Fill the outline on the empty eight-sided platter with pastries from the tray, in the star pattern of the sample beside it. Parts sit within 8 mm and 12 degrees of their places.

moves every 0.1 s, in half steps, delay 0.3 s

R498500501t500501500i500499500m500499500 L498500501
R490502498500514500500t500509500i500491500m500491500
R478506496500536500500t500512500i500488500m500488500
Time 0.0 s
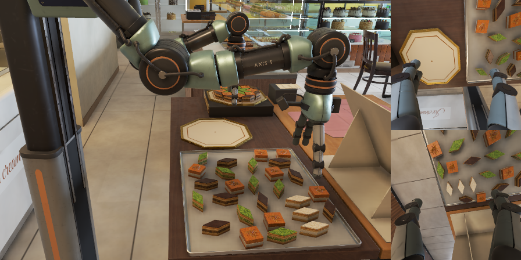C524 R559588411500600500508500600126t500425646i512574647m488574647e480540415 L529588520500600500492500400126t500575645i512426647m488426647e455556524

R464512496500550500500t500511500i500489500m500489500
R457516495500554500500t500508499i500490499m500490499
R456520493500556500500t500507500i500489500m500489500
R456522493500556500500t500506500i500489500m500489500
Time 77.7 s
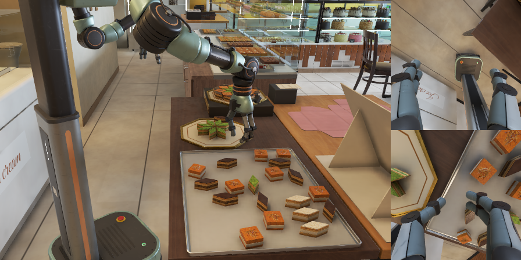C524 R534618498500600500560500420038t500472645i512527647m488527647e472525463 L441588665500600500562500422126t500575645i512426647m488426647e383556618

R513502375500468500500
R513504391500468500500
R509506411499470498500
R502506450499482498500
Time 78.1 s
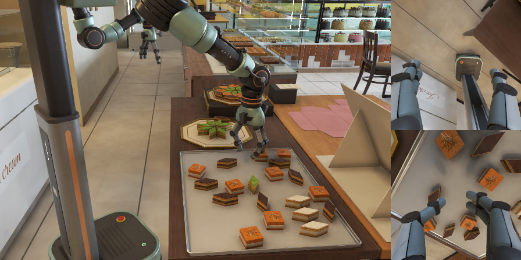C524 R537618471500600500577500436038t500472645i512527647m488527647e476512455 L441588665500600500562500422126t500575645i512426647m488426647e383556618

R500502482500492500500
hold
hold
R500528500497498499500t500499500i500501500m500501500
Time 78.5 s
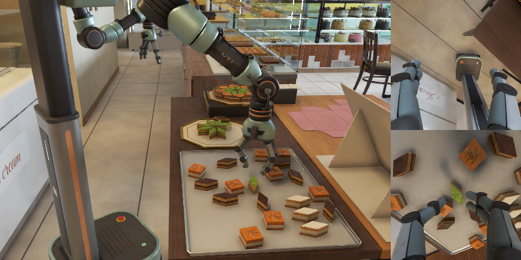C524 R539619452500600500588500452038t500472645i512527647m488527647e476512456 L441588665500600500562500422126t500575645i512426647m488426647e383556618

R500552500
R498554505
R499536503
R498522501
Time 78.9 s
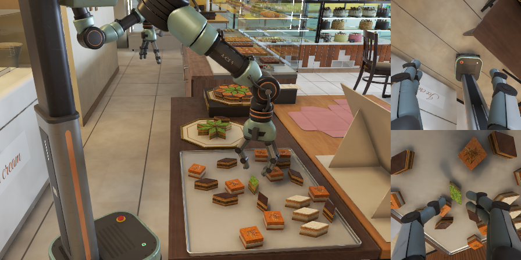C524 R539621451500600500589500453038t500472645i512527647m488527647e476515457 L441588665500600500562500422126t500575645i512426647m488426647e383556618

R498512501
hold
hold
hold
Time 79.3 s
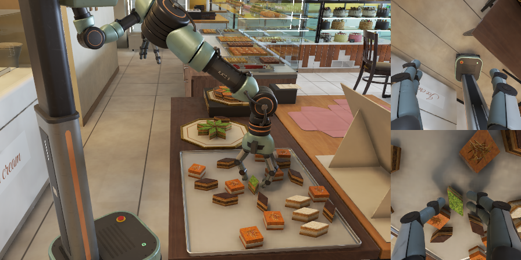C524 R539630452500600500589500454039t500471645i512528647m488528647e477524465 L442588665500600500562500421126t500575645i512426647m488426647e383556618

Rt500505500i500495500m500495500
R498498501500498500500
Rt500505500i500495500m500495500
Rt500505500i500495500m500495500
Rt500501500i500499500m500499500
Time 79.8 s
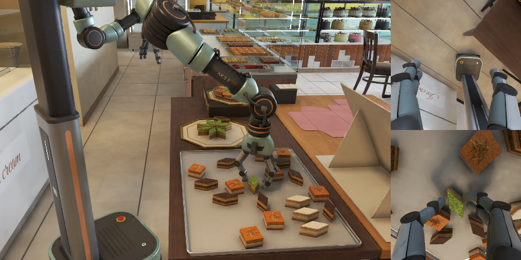C524 R539631452500600499589500454038t500472645i512527647m488527647e477525465 L441588665500600500562500422126t500575645i512426647m488426647e383556618

Rt500504499i500497499m500496499
Rt500508497i500494498m500494498
R497498499t500510497i500492498m500492498
R497490499i500494499m500492498
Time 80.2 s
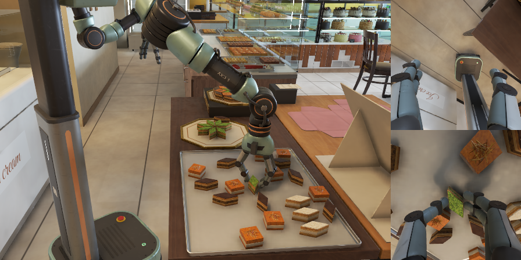C524 R539631452500600500589500454027t500478645i512521647m488522647e477525465 L441588665500600500562500422126t500575645i512426647m488426647e383556618

R500476500m500491497
R499458503m500489497
R497446513502496499500t500505499i500499500m500490497
R494456546502478499500t500504499m500491498
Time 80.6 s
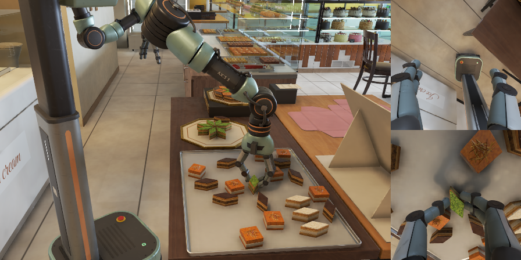C524 R539630452500600499589500454019t500482644i512515645m488521647e476524464 L441588665500600500562500422126t500575645i512426647m488426647e383556618

R492476582500458500500m500493498
R490488610500448500500t500504499i500501500
R490490623501446502500t500503500m500494499
R488492633501444502500t500502500i500502501m500495499
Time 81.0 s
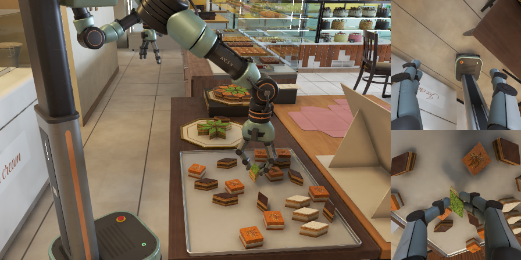C524 R539621456501600500592499461018t500482645i512514645m488520646e476514456 L441588665500600500562500422126t500575645i512426647m488426647e383556618

R490494632500446500500i500502501
R490496632502446499500t500501499i500502501m500496499
R489498631502446499500i500502501
R489500631500446500500t500500499i500502500m500497499
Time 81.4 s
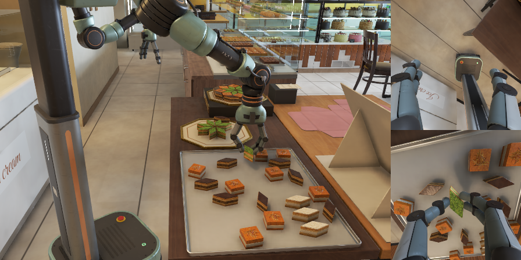C524 R538619482500600500600500499020t500481645i512515645m488521647e475517458 L441588665500600500562500422126t500575645i512426647m488426647e383556618

R489502631500446500500t500501500i500502500
R488504633500446500500t500502500i500501500m500496499
R490506628500446500500t500505499i500498500m500494499
R491508616500446500500t500506498i500497499m500494498
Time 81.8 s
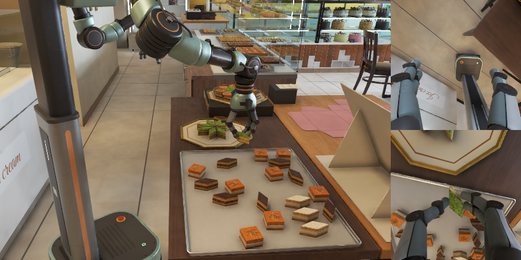C524 R536618509500600500592500538022t500480645i512517646m488521647e472534471 L441588665500600500562500421126t500575645i512426647m488426647e383556618

R491508594500450500500
R493506553500468500500t500504499i500499500
R496502515m500495499
Rt500503500i500501501
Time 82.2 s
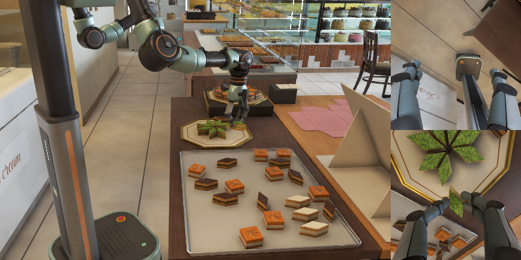C524 R535620537500600500570500572021t500480645i512516646m488520647e469548493 L441588665500600500562500422126t500575645i512426647m488426647e383556618

R499500498502500499500t500502499
Rt500502500i500501500m500496499
R497502499t500501500i500502500
R499522498t500501500m500497499
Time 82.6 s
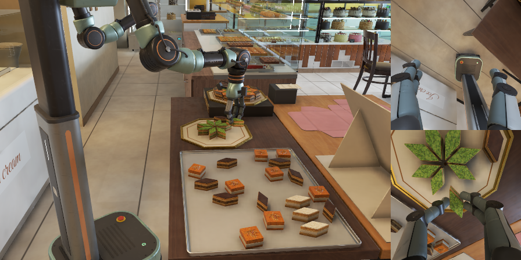C524 R534620544500600500559500581020t500481645i512516646m488521647e469550500 L441588665500600500562500422126t500575645i512426647m488426647e383556618

R499542498
R496544500
R494532501
R494520501499500498500m500498499
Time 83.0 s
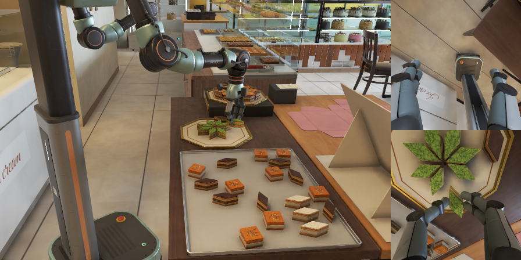C524 R534622544500600501559500581022t500480646i512517646m488520647e468551501 L441588665500600500562500422126t500575645i512426647m488426647e383556618

R494512501t500501499
R496506500
hold
Rt500504499i500499500m500496499
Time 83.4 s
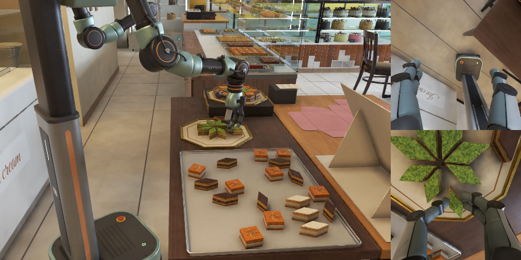C524 R534630544500600500559500581022t500479646i512518646m488520647e468552504 L441588665500600500562500422126t500575645i512426647m488426647e383556618

Rt500506499i500497500m500494499
Rt500507498i500497499
Rt500505498
R499500498t500503499i500500499m500495499
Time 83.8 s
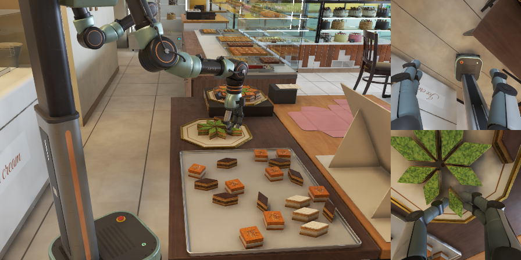C524 R533630544500600500559500581023t500479645i512518646m488520647e467552504 L441588665500600500562500422126t500575645i512426647m488426647e383556618

Rt500501500i500501501
R499500498i500502501m500496499
Rt500501500i500502501
Rt500501500
